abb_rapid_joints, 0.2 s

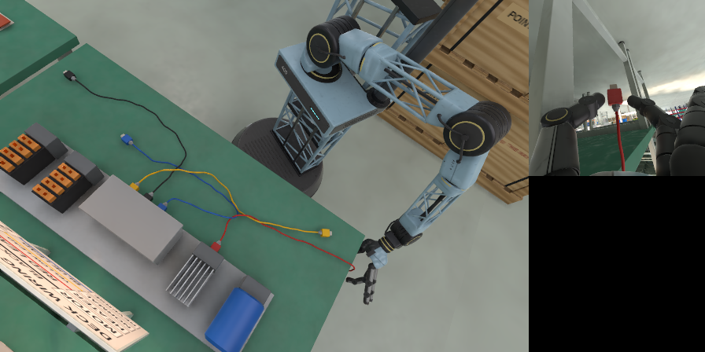R joints -96 69 -5 95 104 -44 -96, 238 684 697, 73 10 -68, 7 97 22, 38, tips 0 -33 175, 30 124 158, 0 29 177, -30 124 157. Torso joints 530. Base. Camera 787 493 1825, -37 -25 -90, -84 50 21
MoveAbsJ [-96.0,68.6,-5.2,94.6,103.9,-44.0,-96.3], vmax, fine, tool0;
g_MoveTo 38.0;
Set_thumb [0.0,-32.8,175.3];
Set_index [30.3,123.8,157.9];
Set_middle [0.0,28.5,177.1];
Set_ring [-30.3,124.2,157.5];
Set_torso [530.1];
Set_base [0.0,0.0,0.0];

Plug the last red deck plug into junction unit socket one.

MoveAbsJ [-95.8,68.5,-5.3,94.8,103.6,-43.7,-96.2], vmax, fine, tool0;
g_MoveTo 40.2;
Set_thumb [0.0,-33.3,175.8];
Set_index [30.3,125.0,157.6];
Set_middle [0.0,30.6,178.1];
Set_ring [-30.3,125.1,157.4];
